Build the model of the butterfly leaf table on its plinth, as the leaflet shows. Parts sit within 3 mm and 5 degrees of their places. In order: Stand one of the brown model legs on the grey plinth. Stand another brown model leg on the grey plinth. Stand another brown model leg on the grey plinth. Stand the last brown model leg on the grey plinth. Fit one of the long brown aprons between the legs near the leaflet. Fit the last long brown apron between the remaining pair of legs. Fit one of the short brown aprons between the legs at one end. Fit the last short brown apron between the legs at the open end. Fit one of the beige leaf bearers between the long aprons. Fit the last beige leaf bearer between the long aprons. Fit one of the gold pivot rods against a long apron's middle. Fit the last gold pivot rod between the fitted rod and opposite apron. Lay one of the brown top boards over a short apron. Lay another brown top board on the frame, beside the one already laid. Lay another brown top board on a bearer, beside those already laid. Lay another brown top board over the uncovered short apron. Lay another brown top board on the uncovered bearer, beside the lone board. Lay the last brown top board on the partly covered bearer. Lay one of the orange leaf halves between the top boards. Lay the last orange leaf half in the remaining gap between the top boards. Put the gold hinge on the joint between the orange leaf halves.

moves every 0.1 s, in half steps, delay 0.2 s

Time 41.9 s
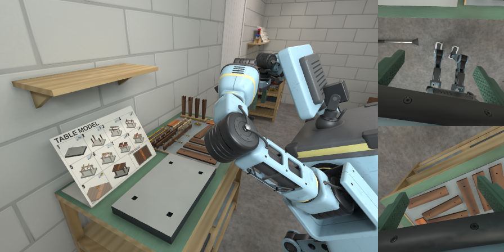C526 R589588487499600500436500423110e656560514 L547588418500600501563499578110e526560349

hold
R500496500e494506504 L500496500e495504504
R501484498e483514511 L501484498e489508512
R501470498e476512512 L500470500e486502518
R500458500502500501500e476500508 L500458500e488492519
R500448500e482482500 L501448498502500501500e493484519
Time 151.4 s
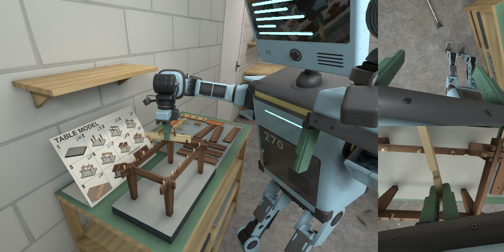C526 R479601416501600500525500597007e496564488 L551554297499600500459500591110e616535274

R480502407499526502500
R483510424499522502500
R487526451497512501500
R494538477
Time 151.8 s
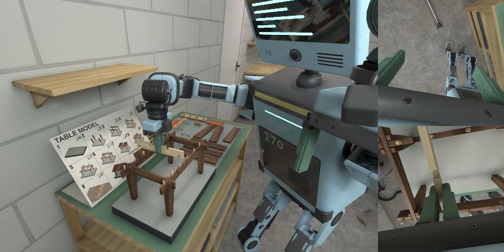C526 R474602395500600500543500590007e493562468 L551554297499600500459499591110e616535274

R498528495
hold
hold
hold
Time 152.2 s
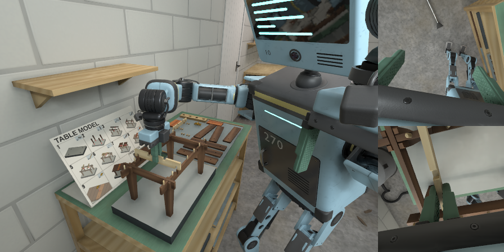C526 R474607392500600499544501590007e493565466 L551554297499600500459500591110e616535274

hold
R499504502502502501500
R499506502503504499500
R500510500501504498500
R500510500
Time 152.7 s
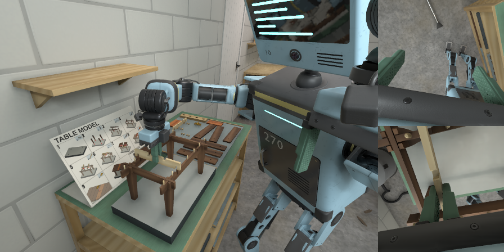C526 R474607392499600500545500589007e493565466 L551554297499600500459499591110e616535274

R500512500
R500510500
R500510500
R500510500
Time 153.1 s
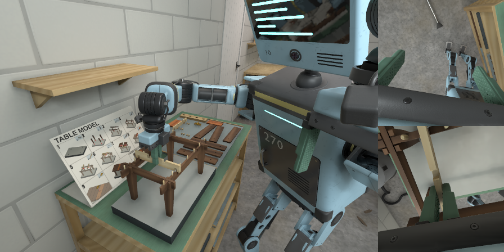C526 R474610392500600500546500589007e493566466 L551554297499600500459499591110e616535274

R500512500
R500512500
R500512500
R500512500
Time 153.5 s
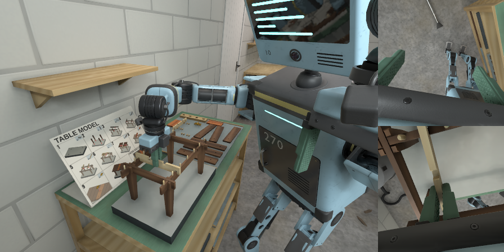C526 R473612392500600500546500589007e493567466 L551554297499600500459499591110e616535274

R500512500
R500510500
R500510500
R500508500
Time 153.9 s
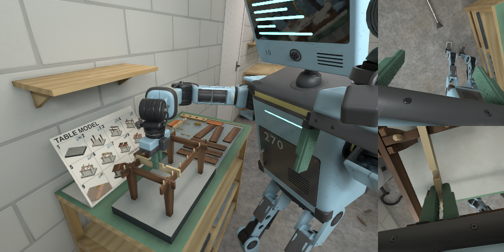C526 R474614392500600500546500589007e493568466 L551554297499600500459499591110e616535274

hold
R500502500
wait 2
R500502500500500500519
hold
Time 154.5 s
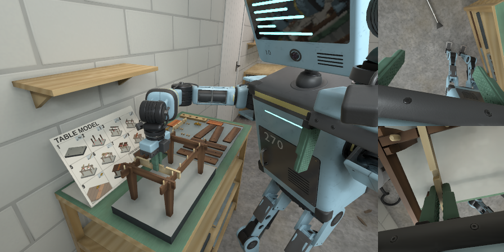C526 R473616392500600500546500589007e493569466 L551554297499600500459499591110e616535274

hold
hold
R500488500
R500464500
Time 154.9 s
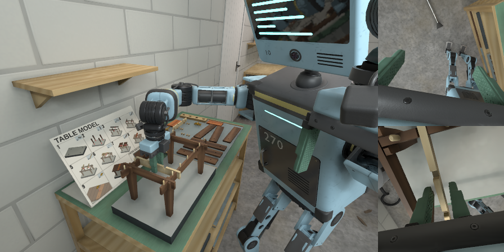C526 R473616392500600500546500589026e493569466 L551554297499600500459499591110e616535274

R501444512500504500500
R504440536500510500500
R507456564500516500500
R513478590500522500500
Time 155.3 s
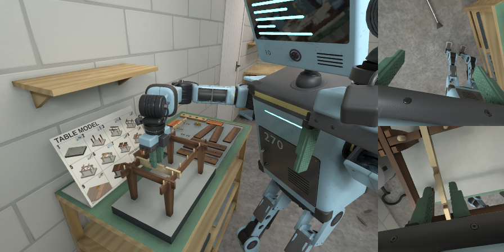C526 R474608394500600500548500588026e493565469 L551554297499600500459499591110e616535274

R514494604500526500500
R514500608500528500500
R514502608501528498500e534500601
R517500608501526498500
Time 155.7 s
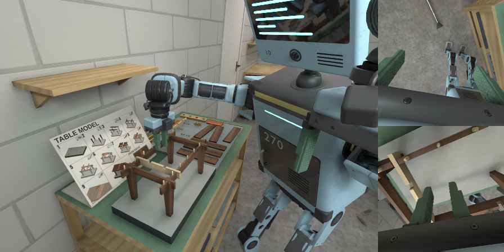C526 R476603411499600500560501580026e495564484 L551554297499600500459499591110e616535274

R517500608501526498500
R514500608501528498500
R514500608500528500500
R515500607500526500500
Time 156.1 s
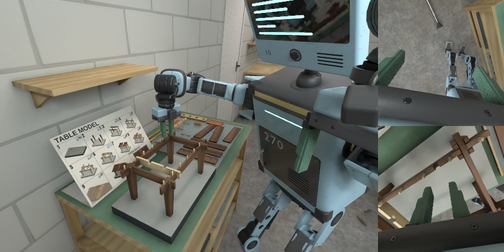C526 R480604438500600500577500564026e507566511 L551554297499600500459499591110e616535274

R515500607503526499500
R515500607503528499500
R514502608500528500500
R512506607500528500500
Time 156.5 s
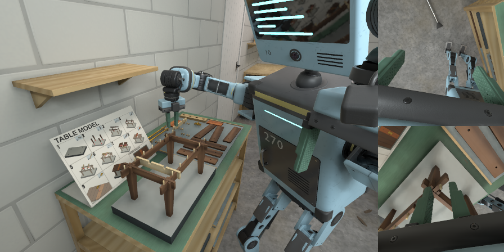C526 R483603458500600500587501549026e518567524 L551554297499600500459499591110e616535274

R512510607501528498500
R511516607501528498500
R507522605500528500500
R505528604502526501500e572506530
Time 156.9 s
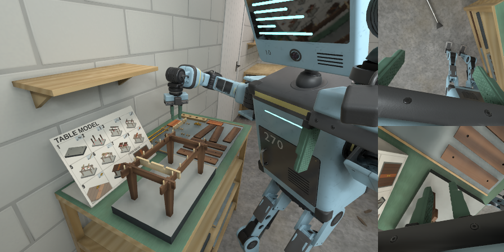C526 R485605482500600500596500529026e536568537 L551554297499600500459499591110e616535274

R505532604502524501500e565508522
R503538600500524500500e558508518 Le501494503
R501544599500524500500e547506513
R497546597500524500500
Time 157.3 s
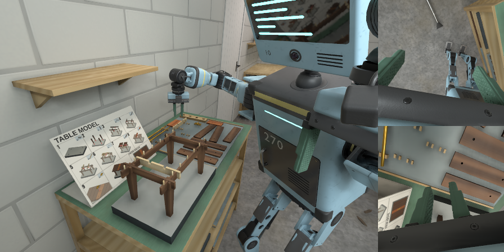C526 R487612507500600500600500508026e555570545 L551554297500600500459499591110e616535274

R498554596502524501500
R497554593502522501500
R497552593502522501500
R496554595500524500500e511506501
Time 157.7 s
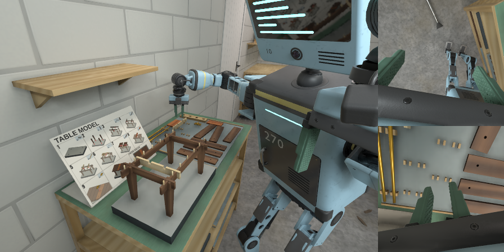C526 R487621526500600499600500492026e561570546 L551554297499600500459499591110e616534274

R496554595500524500500e498508499
R495554592502524501500e492504498
R495552592502524501500e486504497
R495552592502522501500e478508495
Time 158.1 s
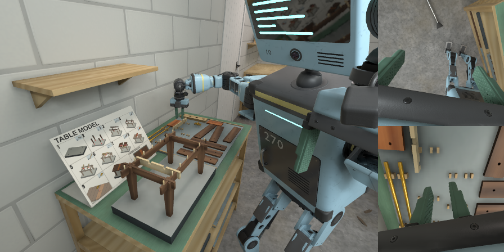C526 R486633546500600499597499474026e562571546 L551554297500600500459499591110e616534274

R496546583502520501500
R497536563502516501500
R497522541502510501500
R498510517
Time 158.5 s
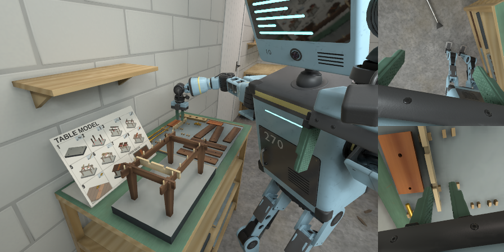C526 R486644566500600500591500458026e557572545 L551554297499600500459499591110e616534274

hold
hold
hold
R500516500
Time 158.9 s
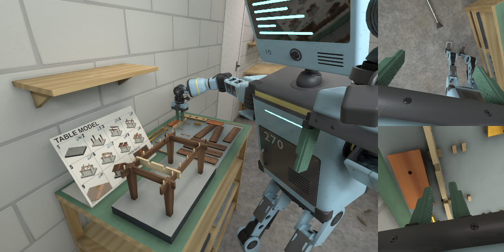C526 R485647571500600500589500454026e555572545 L551554297499600500459499591110e616534274

R500530500497502501500
R500534500
R500530500
R498518499
